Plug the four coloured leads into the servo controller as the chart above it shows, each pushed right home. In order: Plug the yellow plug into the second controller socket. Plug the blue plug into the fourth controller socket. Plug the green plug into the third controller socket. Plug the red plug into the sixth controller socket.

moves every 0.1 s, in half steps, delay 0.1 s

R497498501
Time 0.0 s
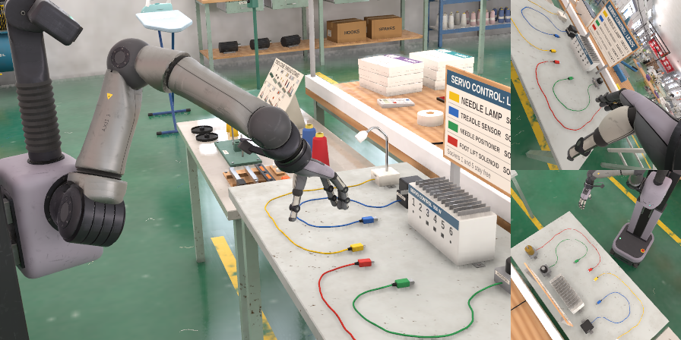C519 R525626549500600500584500555081t513490603i518589604m503590605r489590602e446559570

Rm500499500
Ri498500500m500484499r500491501
Ri496500500m500463488r500464495
Ri496500500m501453468r502446473
Ri497500500m502465463r502457456
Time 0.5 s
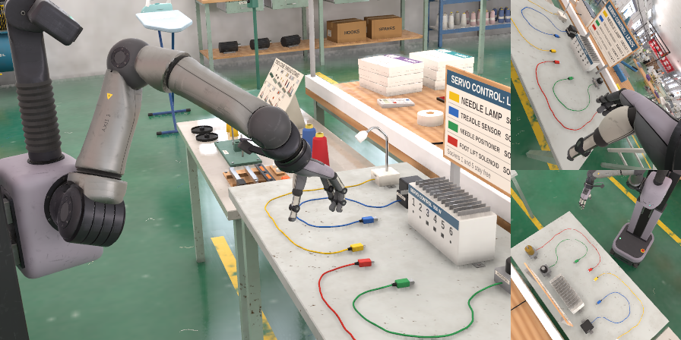C519 R524626549500600500584500555073t513490603i515589604m503562599r489565601e446559570

Rr502481461
Rr501497479
Rm500499494
Rr500500497
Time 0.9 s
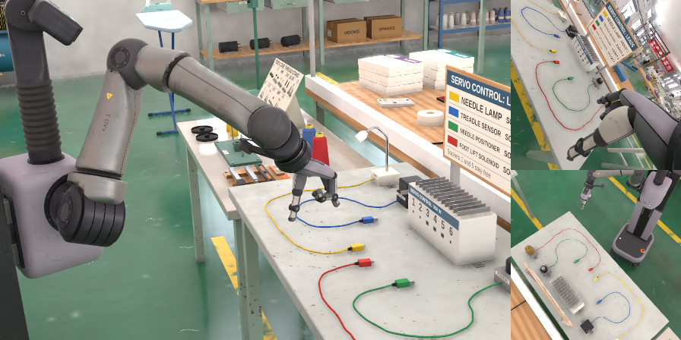C519 R524626549500600500584500555061t513489603i513589604m505536566r492534557e446559570

Rm500500497 B502502499
B507506497
B515512495
B523518492
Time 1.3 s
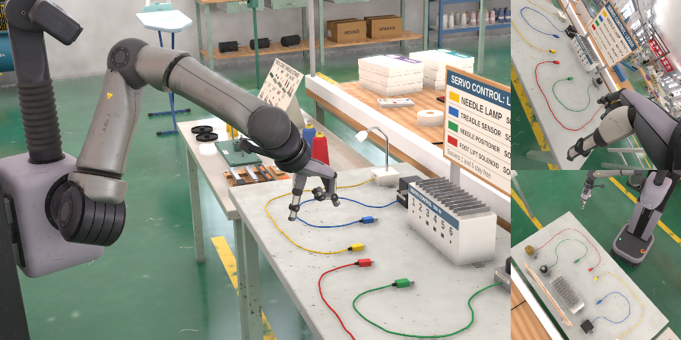C519 R525626550500600500584500554061t513489603i513589604m505536563r492534555e446559571

B530524490
B536530487
B542534485
B547538484
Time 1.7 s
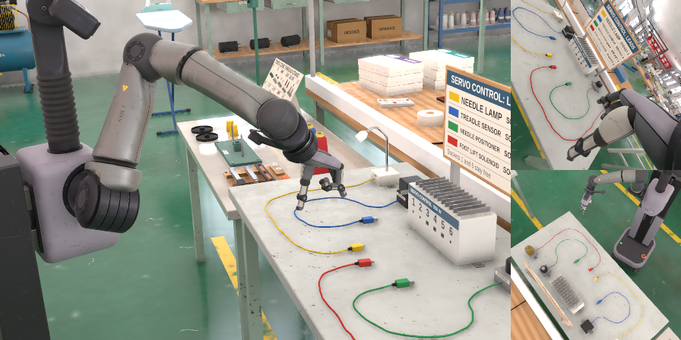C519 R529626562500600500586500552061t513489603i513589604m505536563r492534555e451559584

B550540483
B553542481
B555543480
B555544480
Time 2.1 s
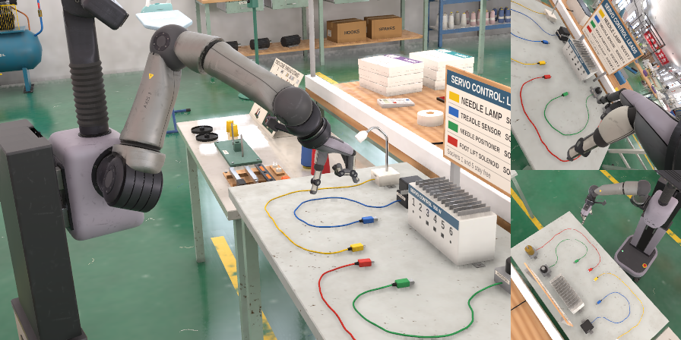C519 R538626581500600500588500547061t513489603i513589604m505536563r492534555e460559606

B554544481
B552543482
B550540483
B546537484
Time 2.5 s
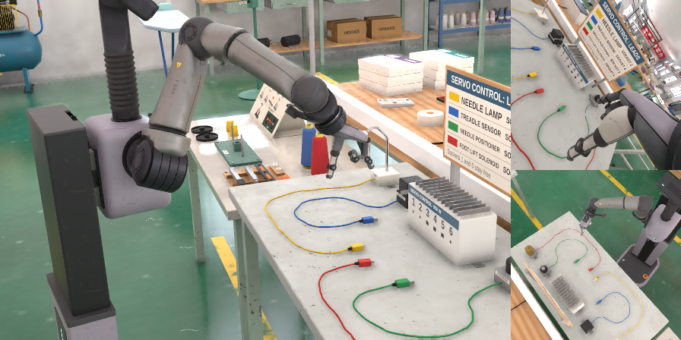C519 R548626601500600500591500542061t513489603i513589604m505536563r492534555e472559630

B541533485
B535528487
B529523490
B522518493
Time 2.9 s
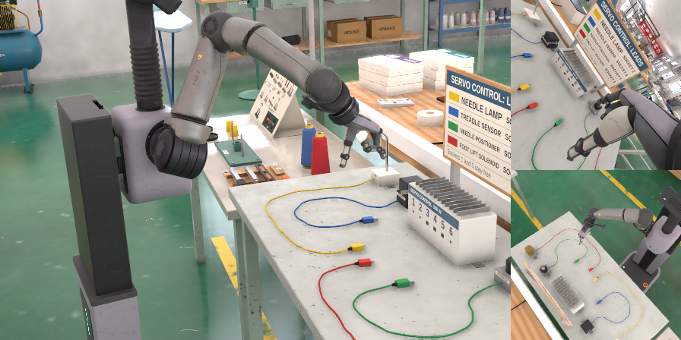C519 R556626615500600499592501538061t513489603i513589604m505536563r492534555e482559648

B514512495
B506505497
hold
hold
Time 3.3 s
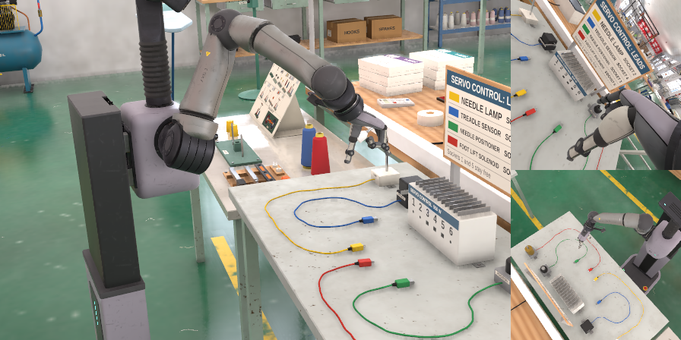C519 R559626619500600499593501537061t513489603i513589604m505536563r492534555e486559654

hold
hold
hold
hold
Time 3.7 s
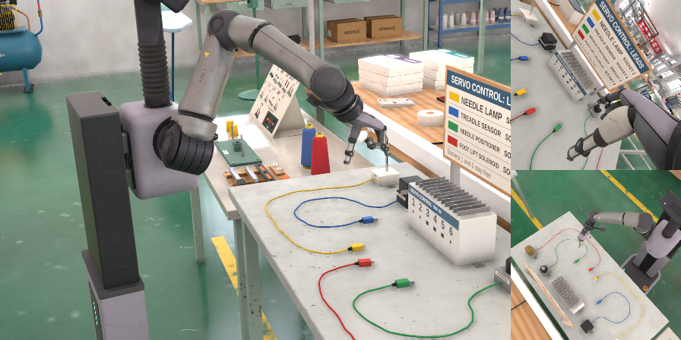C519 R558626618500600500593500537061t513489603i513589604m505536563r492534555e486559654

hold
hold
R501502509503498499500
R507508519507496498500
R512516533513494498500
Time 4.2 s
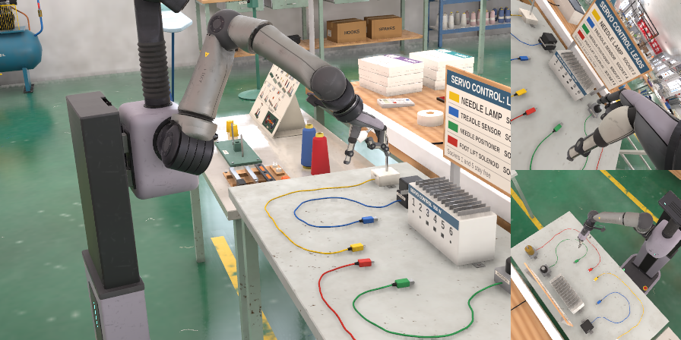C519 R558626618500600500593500537061t513489603i513589604m505536563r492534555e486559654

R518524550520492496500e517506493
R524532569529490495500e523508493
R529538587537488491500e529510488
R533542601544488489500e533512483
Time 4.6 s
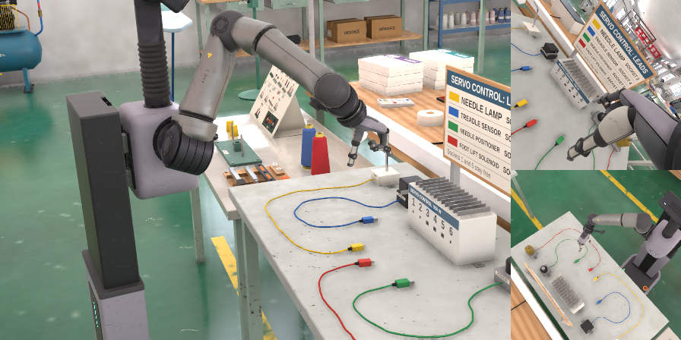C519 R561630625501600510591495541061t513489603i513589604m505536563r492534555e488560653

R533542612551490485500e536514480
R533538620558492483500e541516476
R532534624562496482500e545518472
R532526624567502480500e547522471
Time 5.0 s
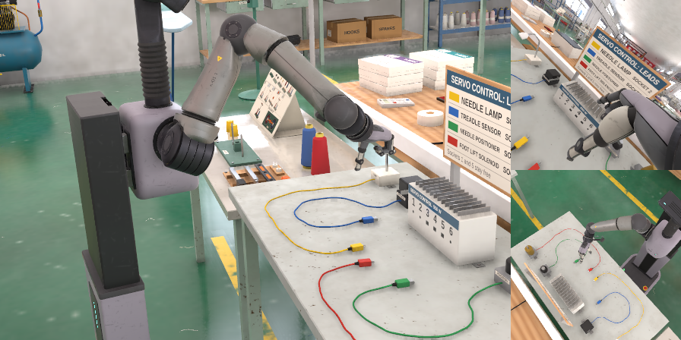C519 R567636643507593535588478543061t513489603i513589604m505536563r492534555e493562650

R532520617570510478500
R533514607572520479500
R531510592571532481500e550532463
R529510574568542484500e550534463
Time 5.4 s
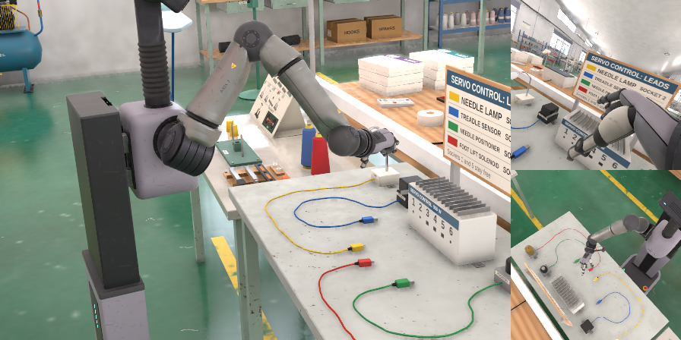C519 R573640663518572567585455527061t513489603i513589604m505536563r492534555e501566646

R527512555564552489500e548536461
R523516535558560496500e546538462
R518524516552566502500e544540462
R511534499543572510500e540540460
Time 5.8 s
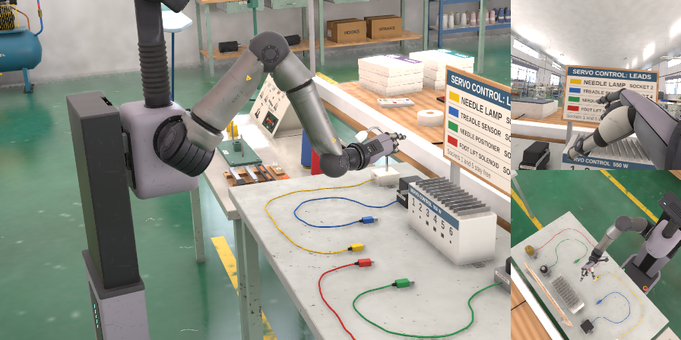C519 R578641674541543581583446487061t513489603i513589604m505536563r492534555e509571640

R500544485536576520500e538540462
R489554475527576528500e534540460
R476560469520574536500e529538461
R462566467514570542500e525538462
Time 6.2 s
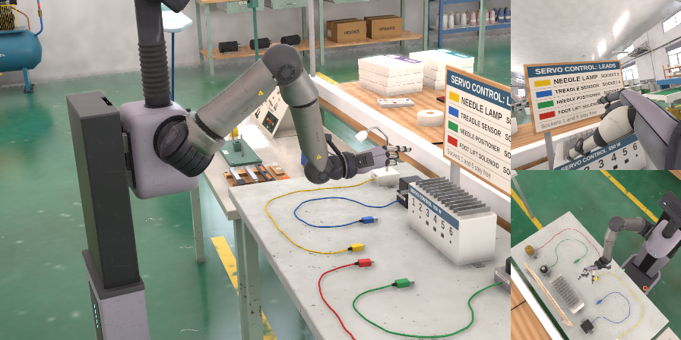C519 R580647673568531566572460444061t513489603i513589604m505536563r492534555e515577634

R450566467509564549500e520534462
R440566470504558552500e519532466
R432562476502550553500e517530468
R426556481499542554500e514528471
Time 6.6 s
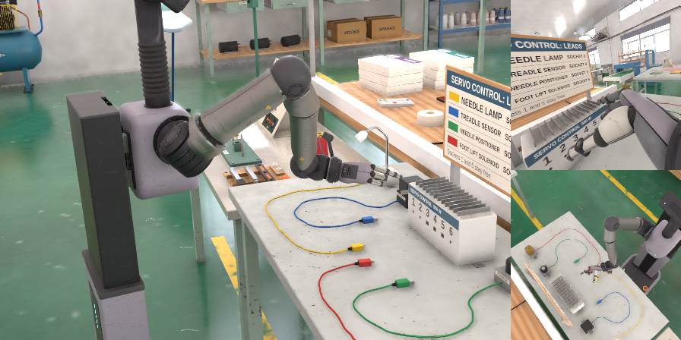C519 R574658666579546541554480418061t513489603i513589604m505536563r492534555e519583628

R425548486500536552500e511526472
R428540489499530550500e508522475
R433532493499524544500e507520477
R440524496498518539500e504516480
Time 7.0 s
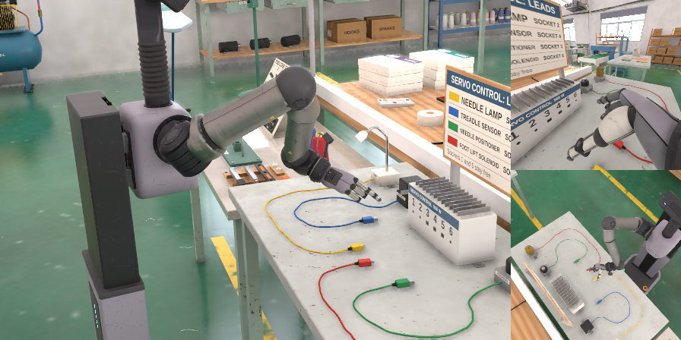C519 R563667663570567524538493408061t513489603i513589604m505536563r492534555e521587623

R450518499498512531500e503512484
R462510500499508523500e502510488
R475506500500506515500
hold
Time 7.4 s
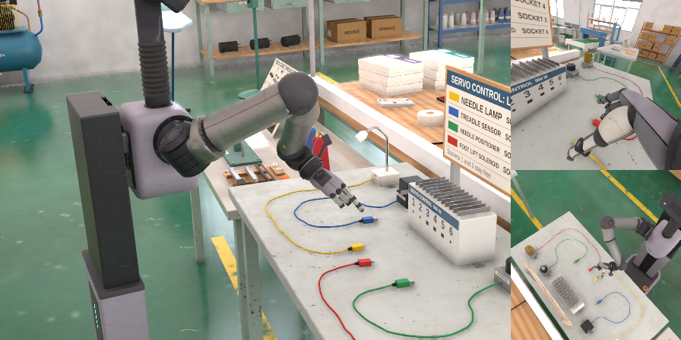C519 R554671662558580518531499405061t513489603i513589604m505536563r492534555e521590621

hold
R497500501499500502500
hold
hold
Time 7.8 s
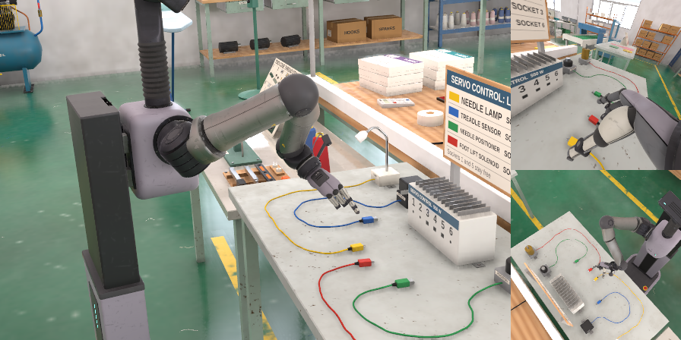C519 R552671662555582517530500405061t513489603i513589604m505536563r492534555e521590620

hold
hold
hold
R497496503
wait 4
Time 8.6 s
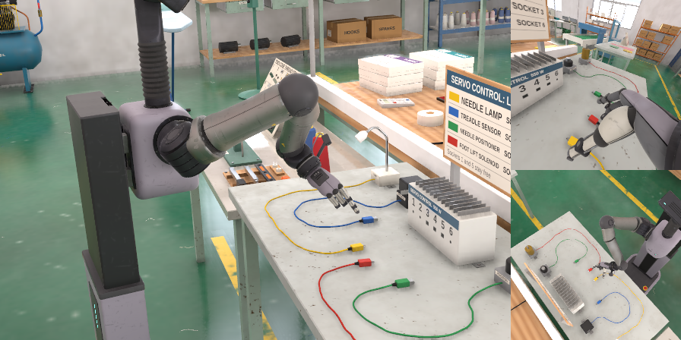C519 R552671662555582517530500405061t513489603i513589604m505536563r492534555e521590620

R497512501t500508501i500492501
R497528501t500512501i500489501
R496550501t500513501i500486501
R496566501t500512500i500487500
R495580503t500512500i500487500
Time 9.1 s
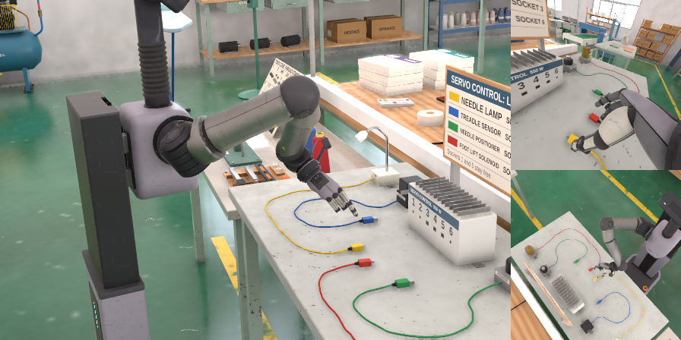C519 R552675662555582517530500405044t513500605i513577605m505536563r492534555e523592622

R495582503t500505500i500496500
R497574501t501516498i501485498m500500498r500500499
R497560501t500503500i500498500m500500499r500500501
R497538501t500499500i500499500r500500501
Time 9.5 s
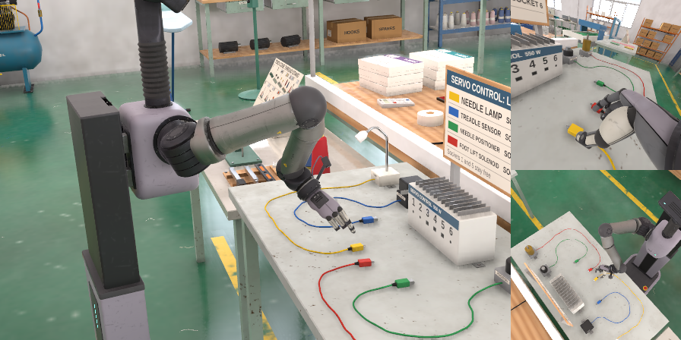C519 R552688662555582517530500405026t513512604i513565605m505536562r492534555e526600627

Rt499497501i499505501m500500501
hold
Rt500501500
hold
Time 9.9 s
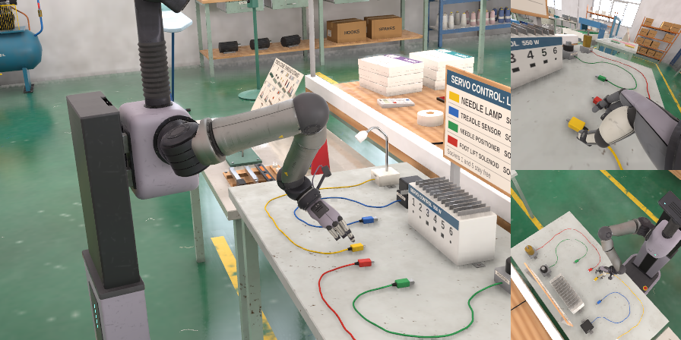C519 R551692662555582517530500405025t512513605i513565606m505536562r492534556e527603629

hold
R513506504
R525516506
R531528508
R529536507t500504500i500495500
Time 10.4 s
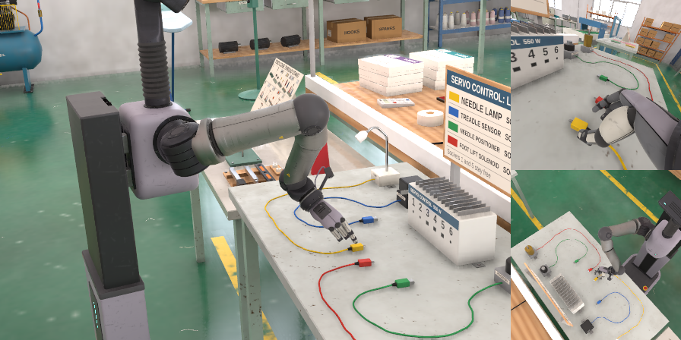C519 R554694662555582517530500405024t513514605i513565606m505536562r492534556e528604630

R519540506t500505500i500494500
R508538502t500505500i500494500
R501528503t500505500i500494500
Rt500504500i500494500
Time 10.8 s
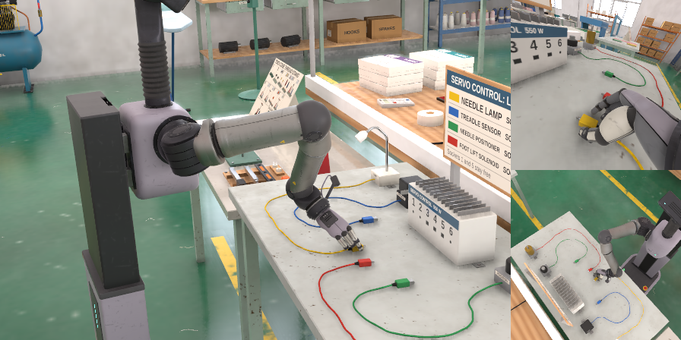C519 R557700663554582517530500405017t513519605i513559606m505536562r492534556e529608632

Rt500504500i500494500
Rt499505500i500493500
Rt499505500i500493500
R497498501t500505500i501492500
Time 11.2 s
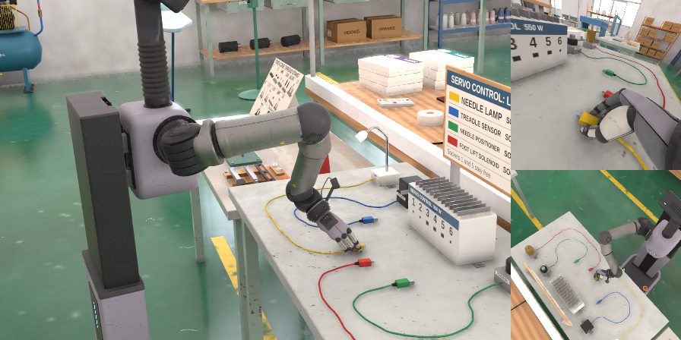C519 R557701663555582517530500405009t513523605i513553606m505536562r492534556e529609633

R497486501t500501499
R501470503t500507498i501490497m500500499r500500499
R514446509t501514496i502486494m500500497r500500497
R531434516t501513497i502490496
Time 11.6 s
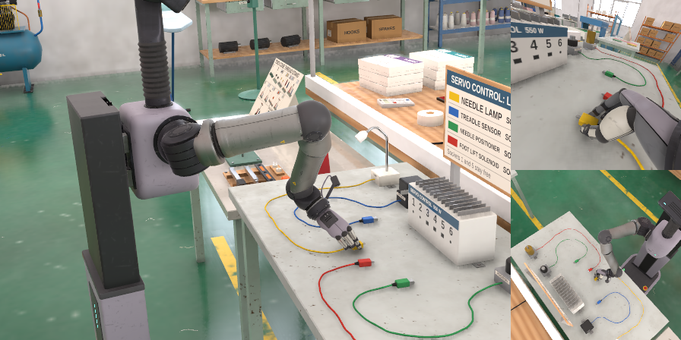C519 R557699663555582517530500405007t513523605i513549606m505536562r492534556e529608632

R560444530500502500500t501511497i501493497m500500497
R588462541500504500500m500500497r500500498
R607482551501506498500t501509497r500500498
R615492554500506500500t501508498m500500497r500500498
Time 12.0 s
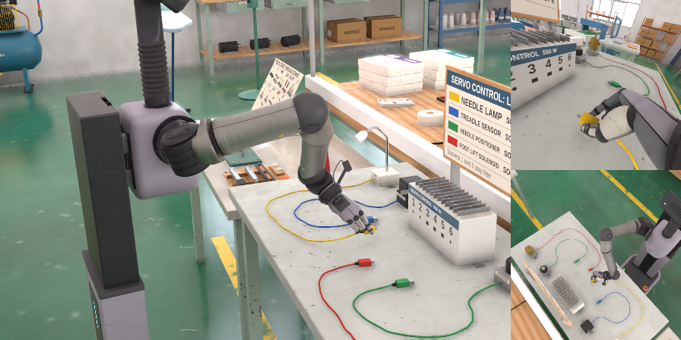C519 R567691668555582516529500404006t513525604i513551606m505537558r492534552e528603632

R609498554500506500500t501510497i502489496r500500498
R600498549t501512497i502487496m500500497r500500498
R580498538501504498500t501514496i502486495r500500498
R560498530t501516495i502485494m500500498r500501498
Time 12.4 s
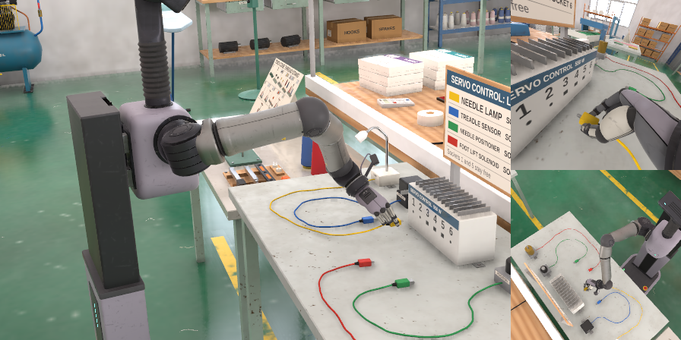C519 R585691676555582514525500403006t513524604i513550606m505537555r492534550e529608640

R536498518t501517494i503483493m500501498r500501498
Rt502518494
Rt501513497i502488496r500501499
Rt501508498i501492497
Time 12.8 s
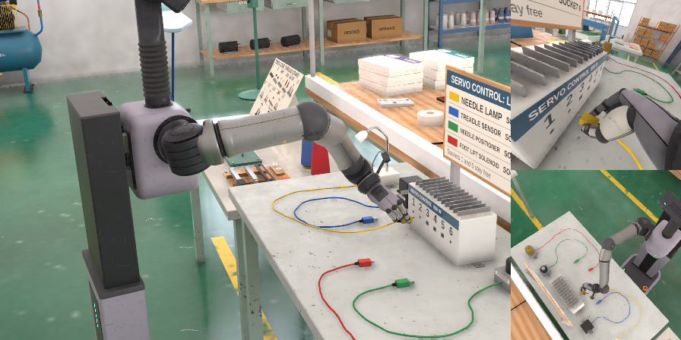C519 R591691679556582514525500403006t513525604i513550606m505538553r492535548e529612645

Rr500501499
Rt501509498r500501500
Rm500500501
R502498501499500502500
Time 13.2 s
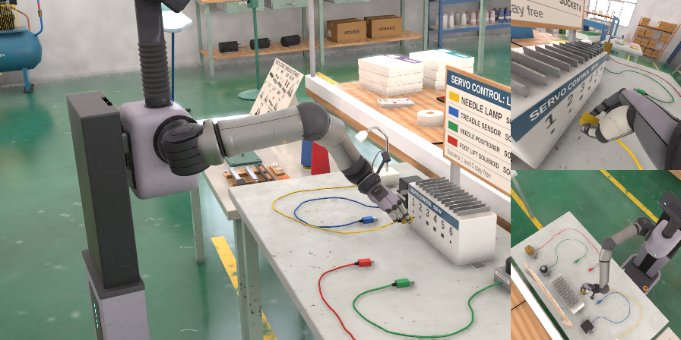C519 R591691679556582514525500403007t513524604i513550605m505538553r491536547e529612645

R511498504498500506500
R518498504
R519496506498500506500
R517496506
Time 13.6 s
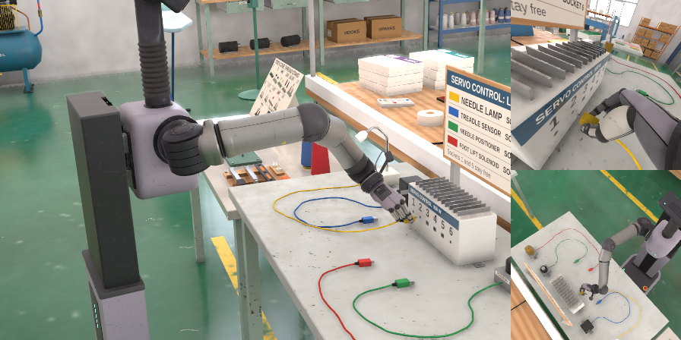C519 R593691679554583514525500403007t513524605i513550605m505538553r491536547e529613645

R515498505
R514498502
hold
Rt502510497i501491497
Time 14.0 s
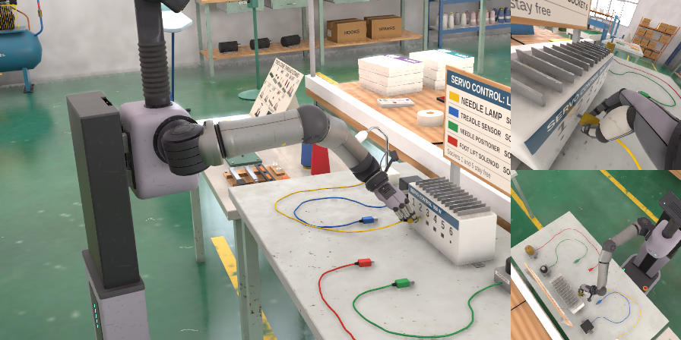C519 R596691679553584513525500403007t512524605i513550605m505538554r491536547e528614647

R503498503t504512497i502489497
Rt504513496i502487496m500500499
Rt504514496i502485495
Rt504516495i503483494
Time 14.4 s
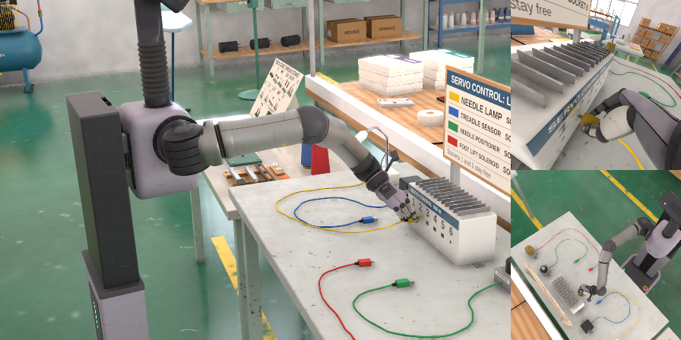C519 R596691679553584513525500403006t512525604i513551606m505538553r491536547e528615647

Rt505521493i504478491
R504498506500504500500t506531485i507469482m500500501
R507498511500506500500t507535482i508466479
R510498514500508500500t507536481i508465478
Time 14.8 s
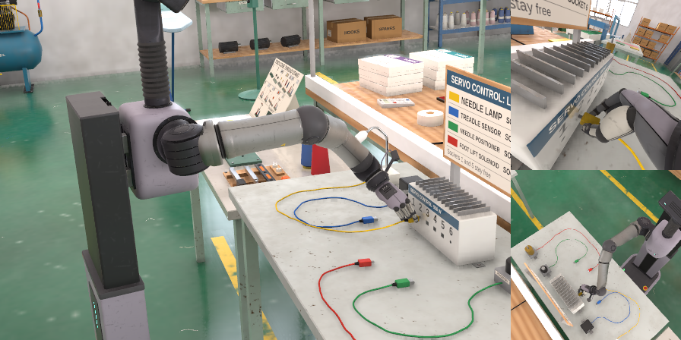C519 R596691680553584513524500403005t512526604i513550606m505538553r491536547e528615647

R512498514500508500500
R514498515m500500499
R516498516501504498500
R520498515
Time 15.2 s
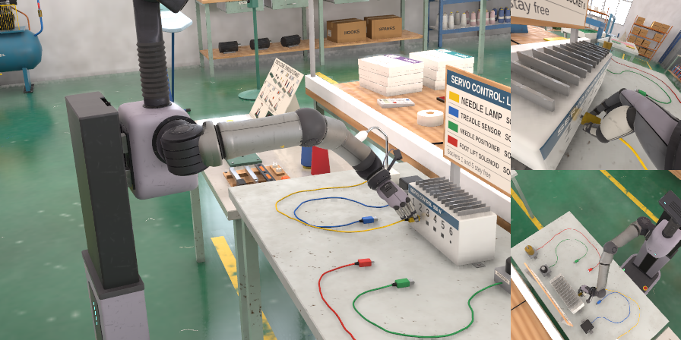C519 R597691680552585510519500402004t511527604i513551606m505538553r491536547e528617650

R520500515501502498500t509533483r500500499
R518502514
Rt507533483i509462477
hold
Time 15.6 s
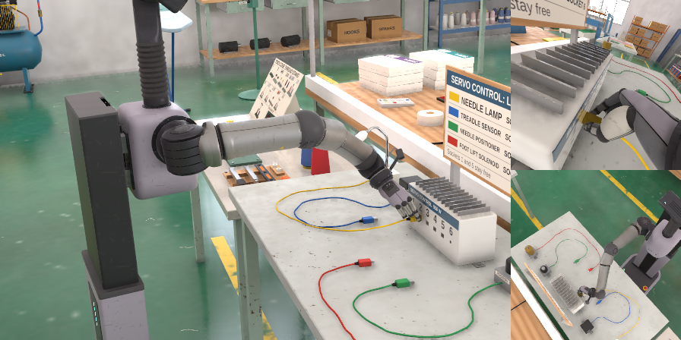C519 R598691681553584509518499402004t510529603i513552606m505538552r491536547e528619652

hold
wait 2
R503500505t504517494i504478492
R496498501t501500500i500499500
Rt500498500i500501500
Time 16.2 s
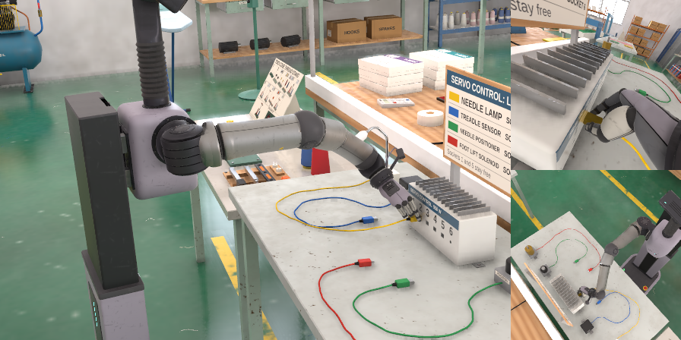C519 R598690681553584509517500402003t508530603i513553606m505538552r491536546e527619652

Rt500497500i499502500
Rt500497500i499502499
R494496500t501492501i500506499m500500502r500499502
R488484498t502493501i500505498m500497504r500499504
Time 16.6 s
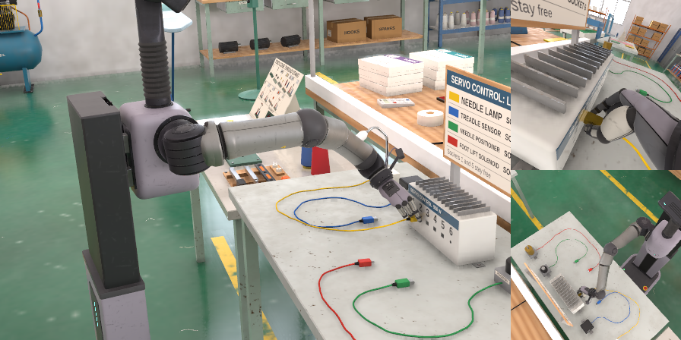C519 R598690682553584510518500402008t508527603i512557607m505538552r491536546e528618651

R478472497t503496501i500501499m500499506r500499505
R461462504t503496501i501501500m500500505r500499505
R442460517t502497500m500501505r500499504
R426476541501500498500i500501500m500500502r500499504
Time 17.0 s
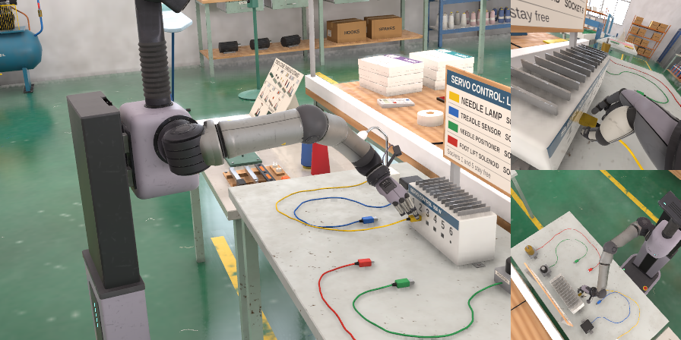C519 R597688681553584510518500402015t511521604i512561605m505536557r492535551e528614649

R412496564501498496500m500500503
R405512581
R400518588501498496500
R403522586501498496500e484520556
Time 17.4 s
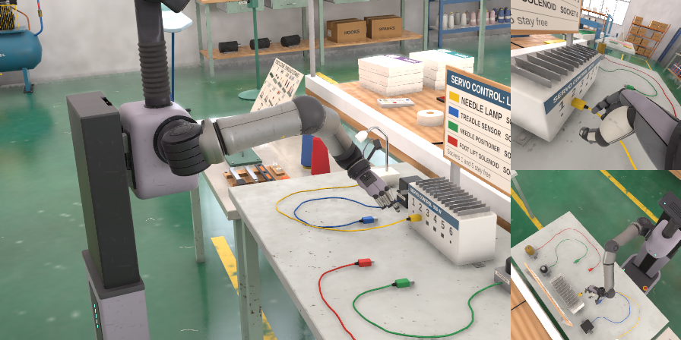C519 R583685689554583511519500402018t512518604i512562605m505536562r492534555e527610652

R412526579e482524557
R433534558501498498500i500499500e485530546
R457538537
R477532518
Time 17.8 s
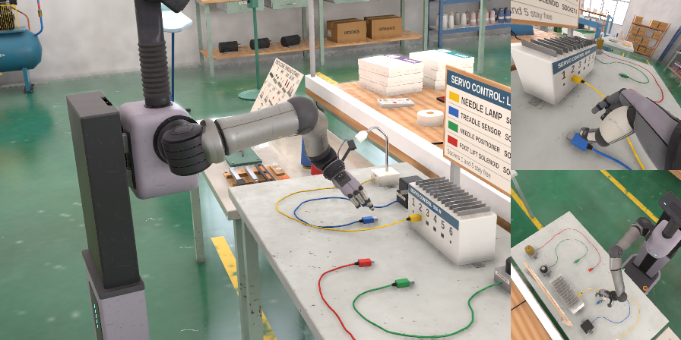C519 R569689702556582512520500402019t512518604i512562605m505536562r492534556e524613661

hold
hold
R497500501
hold
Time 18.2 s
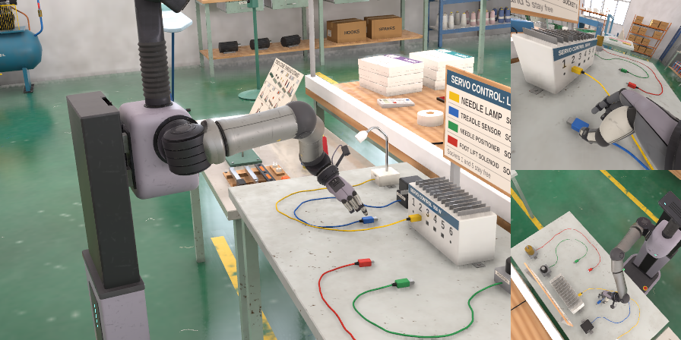C519 R567694704556582512520500402018t512518604i512561605m505536562r492534556e523616664

hold
R506508502
R511518504
R518528504
R518534504t500503500i500496500
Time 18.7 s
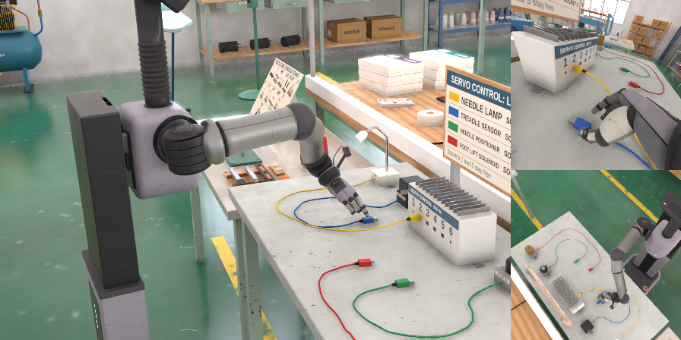C519 R567695705556582512520500402018t512518604i512561605m505536562r492534556e523617664

R514534502t500504500i500495500
R506530502i500495500
R502518501t500504500i500495500
Ri500495500
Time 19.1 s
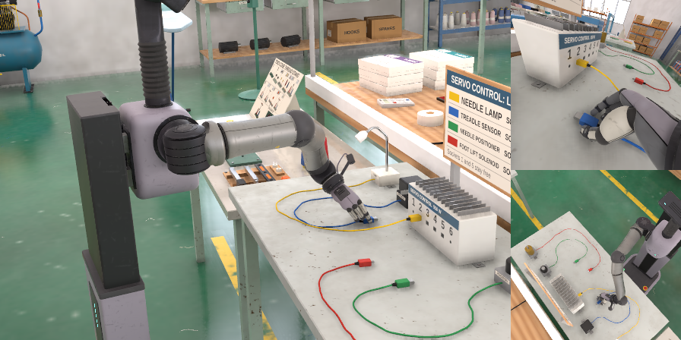C519 R570701705556582512520500402012t512522604i513556605m505536562r492534556e522622666

R498502499t500503500i500495500
Rt500503500i500494500
Rt500504500i501494500
R497498501t501503499i501495498
